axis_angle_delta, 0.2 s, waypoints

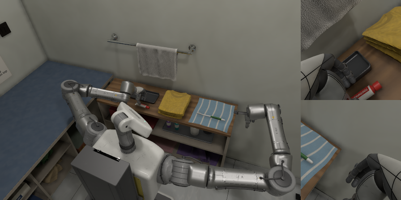R 602 -438 112, 0 0 -100, 100 2 0, 34, tips 14 26 134, 25 76 136, 6 76 136, -11 76 131. L 583 259 51, 0 0 -100, -100 3 0, 32, tips 15 -27 134, 25 -75 135, 6 -75 135, -11 -75 132. Base. Camera -397 -423 1161, 62 39 -68, 46 -89 -9

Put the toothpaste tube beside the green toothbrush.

right position: 0.0 0.0 0.0; gripper: 3.4; thumb: 0.0 0.0 0.0; index: 0.0 0.0 0.0; middle: 0.0 0.0 0.0; ring: 0.0 0.0 0.0
left position: -0.1 -0.2 -0.2; rotation: 0.30 0.26 0.92 0.1; gripper: 3.2; thumb: 0.0 -0.1 0.0; index: 0.0 0.0 0.0; middle: 0.0 0.0 0.0
base: 0.0 0.0 0.0
